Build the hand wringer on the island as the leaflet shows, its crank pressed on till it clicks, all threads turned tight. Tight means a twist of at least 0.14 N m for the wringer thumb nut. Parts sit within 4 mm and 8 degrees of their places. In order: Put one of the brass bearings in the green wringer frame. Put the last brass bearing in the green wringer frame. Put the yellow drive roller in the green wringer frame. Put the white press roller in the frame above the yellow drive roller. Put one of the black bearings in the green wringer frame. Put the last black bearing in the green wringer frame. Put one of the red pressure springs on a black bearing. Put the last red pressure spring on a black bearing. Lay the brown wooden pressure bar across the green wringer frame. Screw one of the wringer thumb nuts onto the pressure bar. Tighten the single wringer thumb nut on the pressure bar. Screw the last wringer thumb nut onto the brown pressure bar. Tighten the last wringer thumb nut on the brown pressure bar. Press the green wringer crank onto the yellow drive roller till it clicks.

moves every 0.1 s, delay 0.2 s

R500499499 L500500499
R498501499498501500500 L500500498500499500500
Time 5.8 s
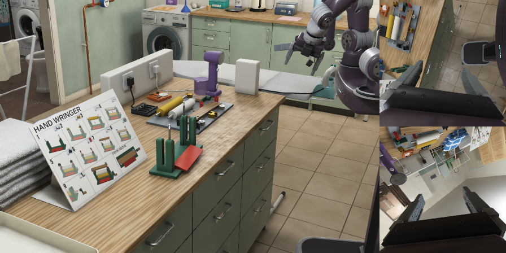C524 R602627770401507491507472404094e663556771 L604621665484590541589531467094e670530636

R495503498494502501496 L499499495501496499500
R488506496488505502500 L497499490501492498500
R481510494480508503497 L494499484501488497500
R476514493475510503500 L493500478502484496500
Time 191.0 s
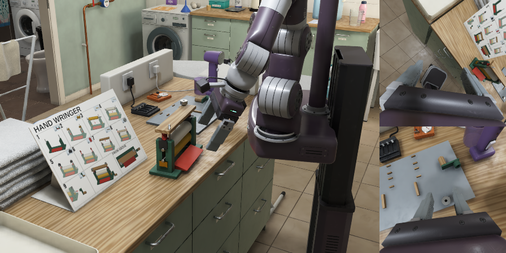C524 R538685772452578540563500578047e573587704 L510620511457589516482475595094e565530550

hold
R500498499
R500500499 Le502507504
R500504500
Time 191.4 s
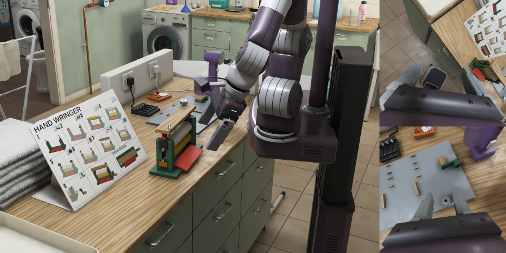C524 R538685772452578539563500578047e573588705 L511620511457589516482475595094e565530550

R501511500
R501518501
R501525499
R500526499
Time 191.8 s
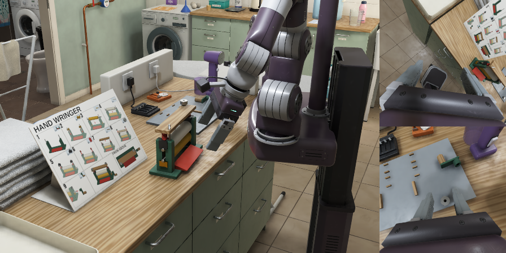C524 R538689772452578539563500578047e573590705 L511620511457589516482475595094e566532551

R500522499
R500516499
R500508499
R500502499
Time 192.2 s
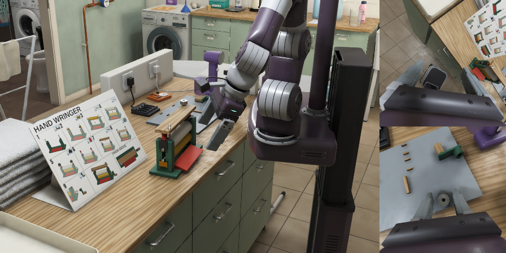C524 R538700772452578539563500578047e573600707 L511620511457589516482475595094e565532551

hold
hold
R500499499500500500460
R500499499500500500460
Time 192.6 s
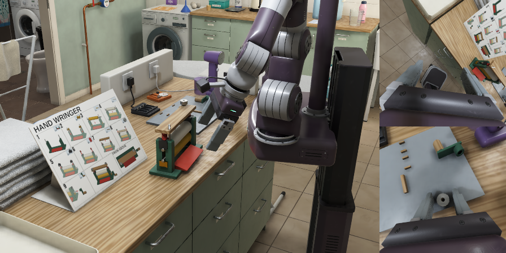C524 R538701772452578539563500578047e573602707 L511620511457589516482475595094e565532551

R500499499500500500468
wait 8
R500499498
hold
hold
hold
R499493499
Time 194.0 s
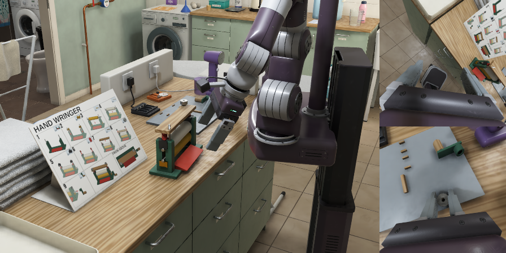C524 R538701772452578539563500578028e573602707 L511620511457589516482475595094e565532551

R499486499
R500475499
R500467498500499500500
R497464492500497500500
R494465483500494500500
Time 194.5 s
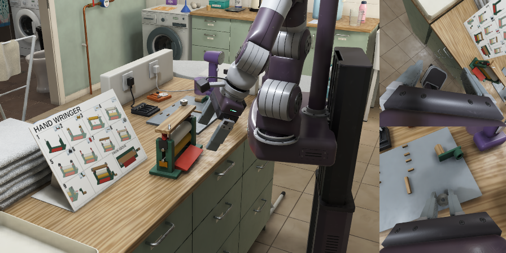C524 R538696772452578539563500578028e573597706 L510620511457589516482475595094e565532551

R488470468500489500500
R483475455499484500500
R480477446499481500500
R478478442499479500500
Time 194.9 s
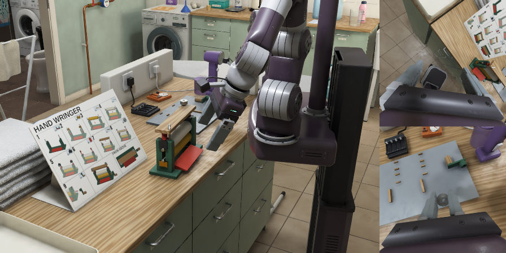C524 R536682765449578536556499583028e572583701 L511620511457589516482475595094e565532551

R478479439499478500500
R479479439499478501500
R479479439499478501500
R479479439499478500500
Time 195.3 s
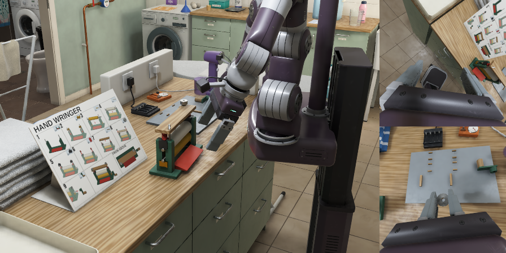C524 R527673741442579520530498595028e570571690 L510620511457589516482475595094e566532551

R480479440499478500500
R480479440499478501500
R480479440499478501500
R481479439499478500500
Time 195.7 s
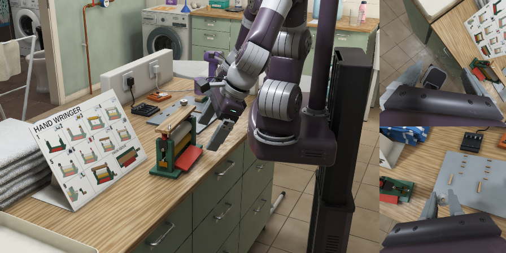C524 R518664715439579501499498600028e567561679 L510620511457589516482475595094e566532551

R481479440499479500500e492481477 Le500500500
R481478440498480500500e490479481 Le500500500
R481479441498480501500e490480480
R482480441499481501500e491483480 Le499498498
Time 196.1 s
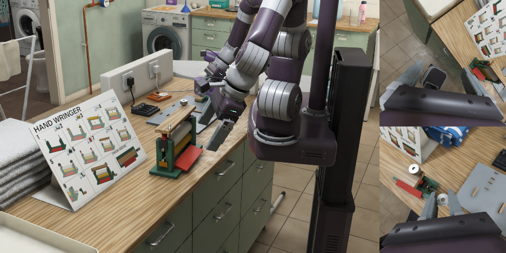C524 R509655690441579483469498595028e564553667 L510620511457589516482475595094e566532551

R482485441499483500500
R482490441499484500500e488491481 Le500502500
R481496441499486501500e487497483
R481501440499488501500e486502482
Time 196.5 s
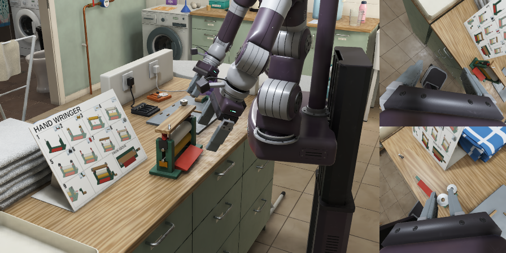C524 R501648664449579467445499583028e560545658 L510620511457589516482475595094e565531550

R481504440499490501500e484504480
R481505441499493501500
R482505445499496501500
R484504451
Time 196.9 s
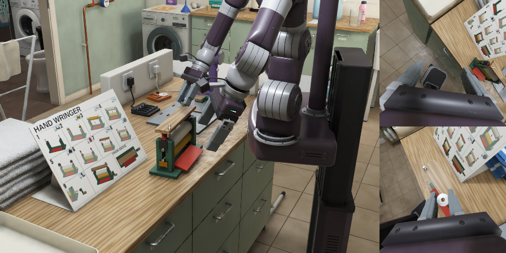C524 R492648639455579459431499572028e553545650 L510620511457589516482475595094e566532551

R489502465499499501500
R493500479
R497499491
R499499498500500500500
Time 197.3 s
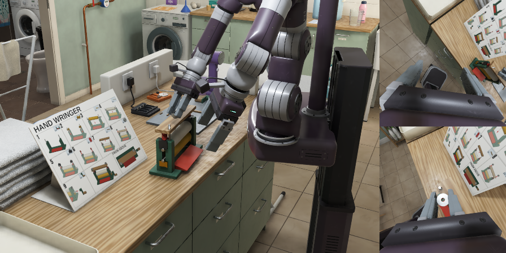C524 R485651618457579457428499570028e548548641 L510620510458589516482475595094e566532551

hold
hold
hold
hold
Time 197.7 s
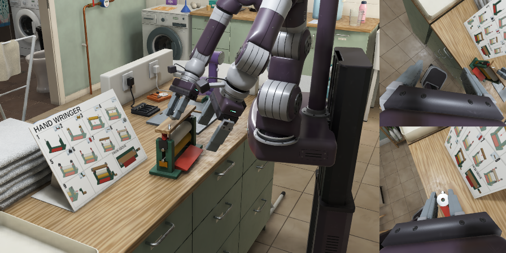C524 R484651616457579456428499569028e548548640 L510620511458589516482475595094e566532551

R501500501
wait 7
R499500499
R498500497
R498500496
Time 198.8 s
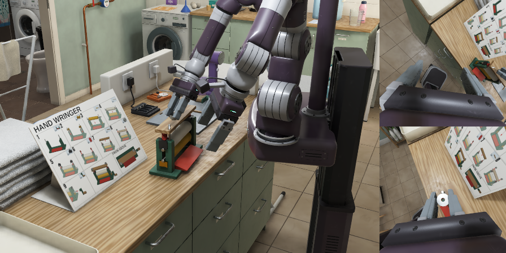C524 R484651616457579456428499569028e548548640 L510620511458589516482475595094e565532551

R497500496
R497500496
R497500496
R497500497499500500500
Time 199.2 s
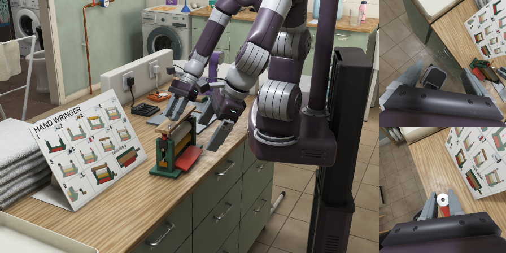C524 R483651614457579456428499569028e547549640 L510620510458589516482475595094e565532551

R497500497
R497500496
R498501497
R499502499
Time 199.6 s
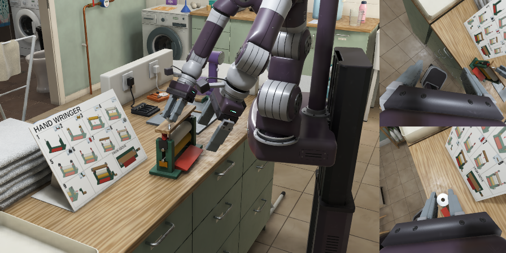C524 R482652612457579456428500569028e545549639 L510620511458589516482475595094e566532551

R500503499
R500505500
R501505501
R501504501
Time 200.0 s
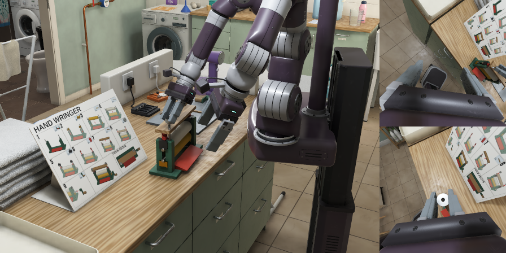C524 R481653611457579456428500569028e544550638 L510620510458589516482475595094e565532551

R501504500
R501505500
R500505500
R500504501
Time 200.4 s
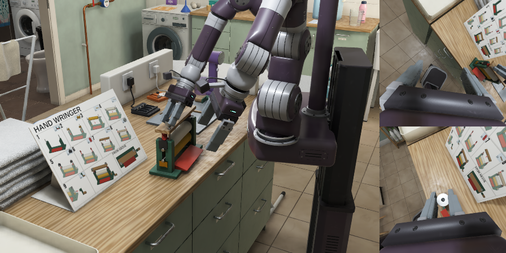C524 R481655611457579456428500569028e543552638 L510620511458589516482475595094e565532551

R501499500
hold
hold
hold
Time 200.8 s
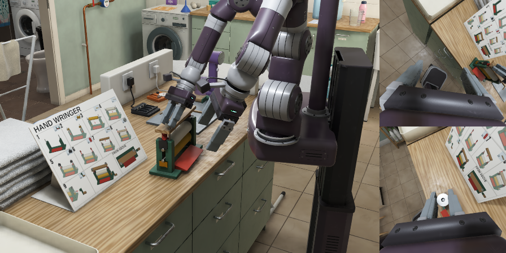C524 R481656611457578456428500569028e542553638 L510620510457589516482474595094e565532551

hold
hold
R501499501500500500514
hold
hold
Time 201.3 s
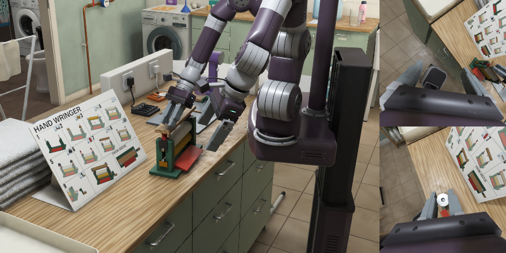C524 R481656611457578456428500569028e543553638 L510620511458589516482475595094e566532551

R501500500
hold
R500499500502500498500
R499499499504500496500
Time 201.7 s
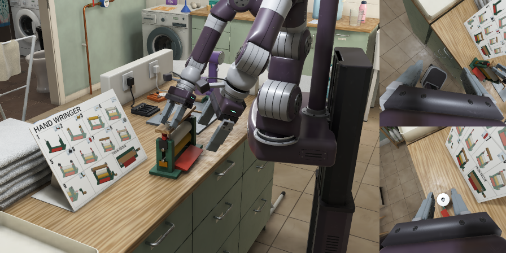C524 R481656611457578456428500569042e543553638 L510620510458589516482474595094e565532551

R500500499508500493500
R502500501512500489500
R502500503514500487500
R502502503514500486500
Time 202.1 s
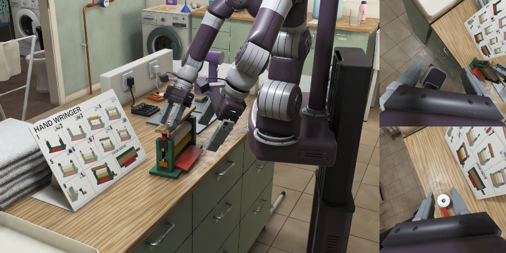C524 R481656611464585463428500569042e540550637 L510620511457589516482475595094e566532551

R503503503514500486500
R503503504516500486500
R503501505516500487500
R503501505514501488500
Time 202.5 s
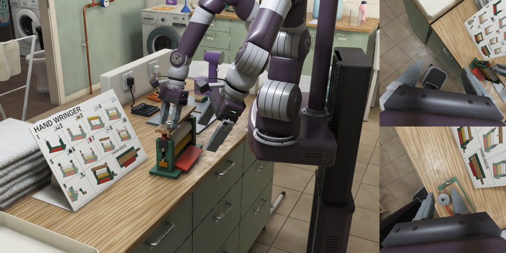C524 R481657612483597481428501569042e533546631 L510620510457589516482475595094e566532551

R503500504510501491500
R502500503506500495500
R501500502503494498500
R502500501501483499500
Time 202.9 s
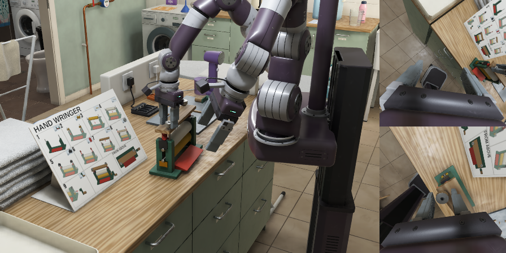C524 R482658613498600499428500570042e529550626 L510620510458589516482475595094e566532551

R502499501500469500500
R501499501499455500500
R501499501499447499500
R501499500500446499500
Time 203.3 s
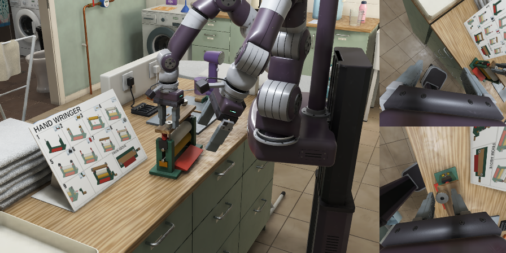C524 R482658613499600501409499541042e529550625 L510620510458589516482474595094e565532551

R501499500500445500500
R501499501499445500500
R501499501499445499500
R501500501500446499500
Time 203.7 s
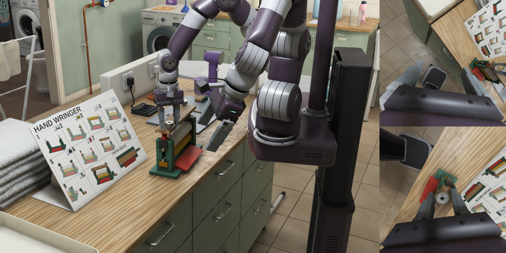C524 R482658613499600500408500461042e529550625 L510620510458589516482474595094e565532551

R501500501500445500500
R501499501500445500500
R501499501500445499500
R501499500500445499500
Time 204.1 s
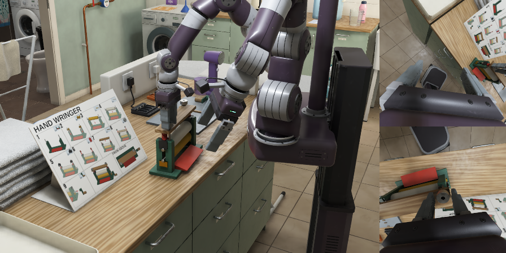C524 R482658613499600500467500406042e529550625 L510620510458589516482474595094e565532551

R501500500499445500500
R501500501499445500500
R501499501500445500500
R501499501500445500500
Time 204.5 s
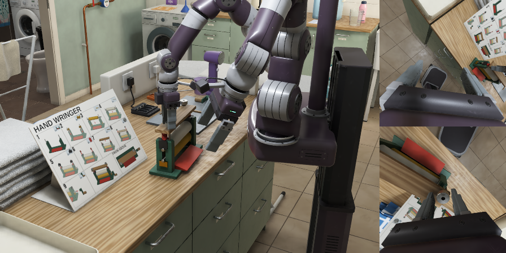C524 R482658613499600500547500412042e529550625 L510620510458589516482474595094e565532551

R501499501500445499500
R501499501500445499500
R501499500500445500500
R501499500500445500500
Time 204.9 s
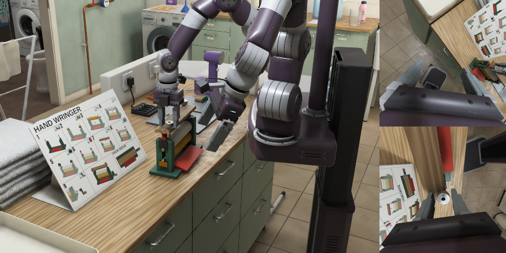C524 R482658613500600500597500475042e529551625 L510620510458589516482474595094e565532551

R501499501500445500500
R501499501499445500500
R501500501499445499500
R501500501500445499500
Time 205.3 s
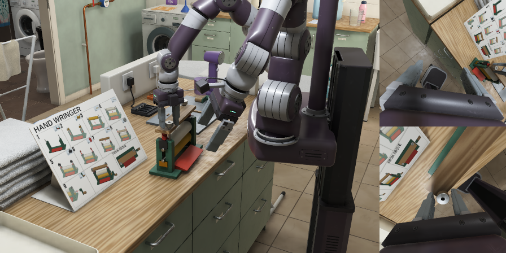C524 R482658613499600501584500555042e529551625 L510620510458589516482474595094e565532551

R501499501500452500500
R501499500500463500500
R501499500500476500500
R501499501499490500500
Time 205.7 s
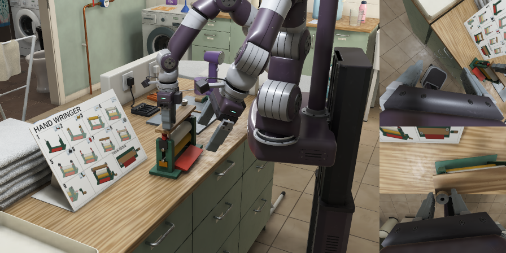C524 R482658613500600501523499597042e529551625 L510620510458589516482474595094e565532551

hold
R501500501500500500500
hold
hold
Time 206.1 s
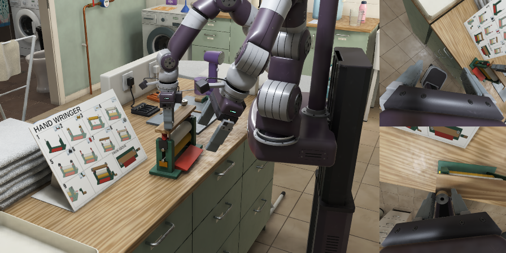C524 R482658613500600500508500600042e529551626 L510620510458589516482474595094e565532551

hold
R501499500
R501499500500500500460
R501499500500500500460
R501499501500500500471
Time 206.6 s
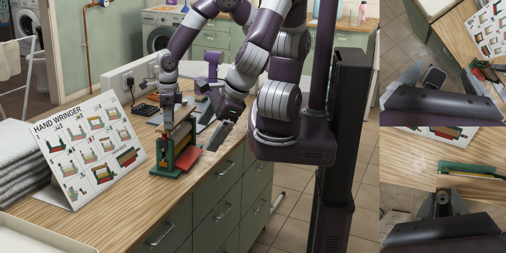C524 R482658613500600500508500600041e529551625 L510620510458589516482474595094e565532551

hold
R501499501500507501500
R501499501500518501500
R501499501500533500500
R501499501500547500500
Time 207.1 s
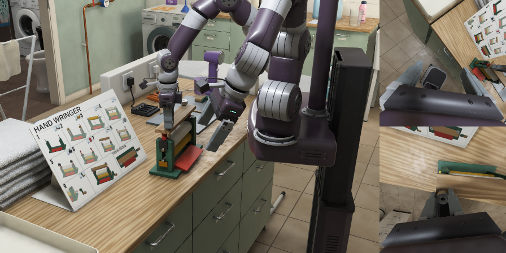C524 R482658613500600500512500599028e529551625 L510620510458589516482474595094e565532551

R501499501500555501500
R501499501500558501500
R501499500501558501500
R501499500501558500500
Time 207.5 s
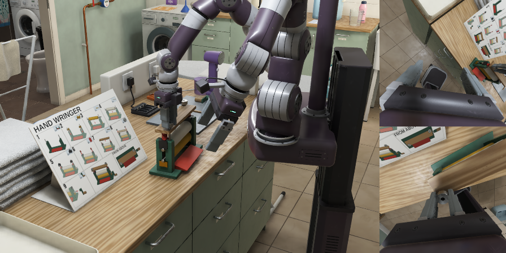C524 R482658613500600500569500572028e529551625 L510620510458589516482474595094e565532551

R501499500500558501500
R500499500500558501500
R500499500500558501500
R500499500500559501500
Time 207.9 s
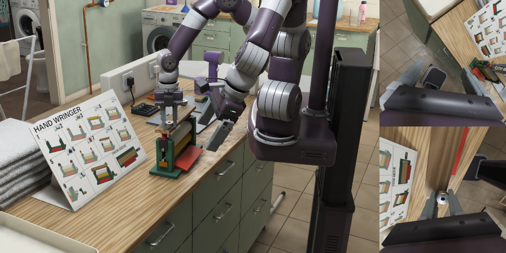C524 R483658613500600500600501492028e529551625 L510620511458589516482475595094e565532551

R500500500500558501500
R500500500500558501500
R499500501501558501500
R499500501501558501500
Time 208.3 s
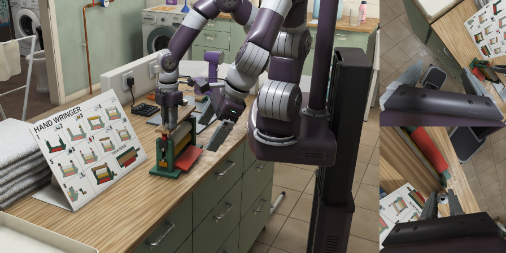C524 R483658613500600500558500419028e529551625 L510620510458589516482474595094e565532551

R499500501501559501500
R499500501501559501500
R499500501501558501500
R499500501501558501500
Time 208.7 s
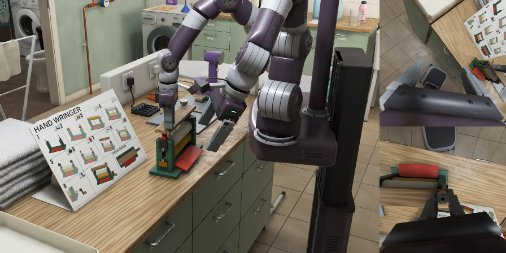C524 R483658613500600500474500403028e529551625 L511620510457589516482474595094e566532551

R500500502501558501500
R500500502501558501500
R500500502500558501500
R500500502500558501500
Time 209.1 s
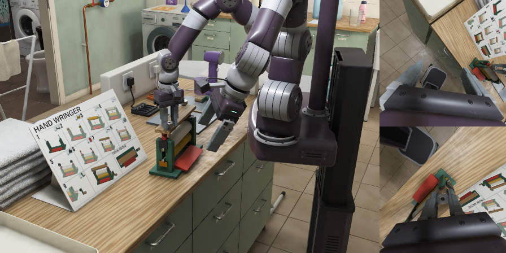C524 R483658613500600500409500458028e529551625 L510620510457589516482474595094e566532551

R500500502501559501500
R500500502501559501500
R500500502501552501500
R501499502501540501500
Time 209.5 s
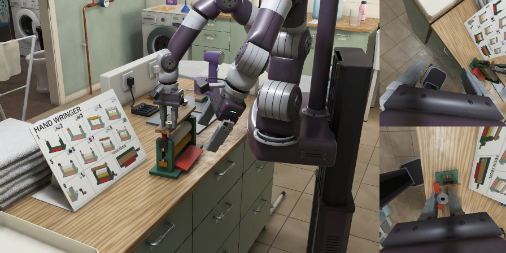C524 R482658613500600500410500543028e529551625 L510620510458589516482474595094e565532551

R501499502501525501512
R501499502500511501500
hold
R501500501
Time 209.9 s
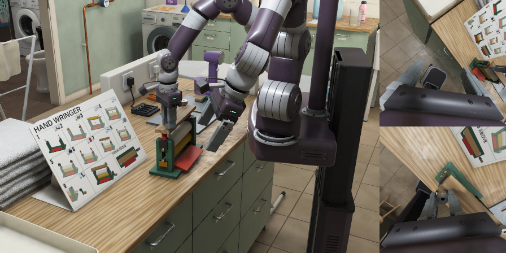C524 R482658613500600500450500587030e529551625 L510620510458589516482474595094e565532551

R501500500501493500500
R501500500501482500500
R501499500500469499500
R501499501500456499500
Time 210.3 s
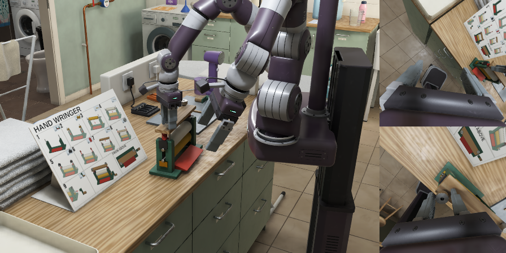C524 R482658613499600500449499586040e529551625 L510620511458589516482475595094e565532551

R501499501499449500500
R501499501499446500500
R501499501500446499500
R501500501500445499500
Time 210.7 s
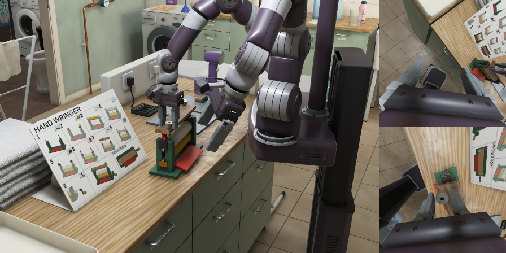C524 R482658613499600500409499542040e529551625 L510620510458589516482474595094e565532551

R501500500499445500500
R501499501499446500500
R501499501500446499500
R501499501500446499500
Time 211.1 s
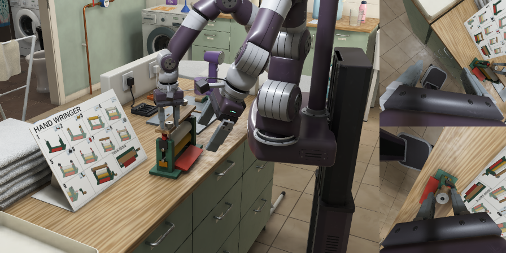C524 R482658613499600500408500462040e529552625 L510620510458589516482474595094e565532551

R501499500500445500500
R501499501500446500500e498497499 Le500500500
R501499501500446499500
R501500501500445499500
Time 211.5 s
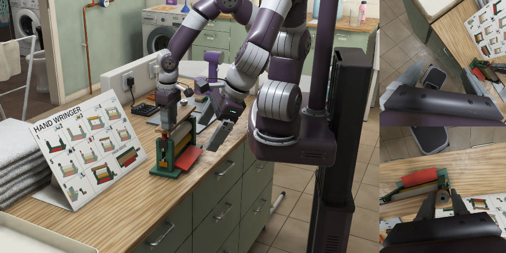C524 R482658613499600500465500406040e530551625 L510620510458589516482474595094e565532551

R501500501499446500500
R501500501499446500500
R501499500500446499500
R501499500500445499500
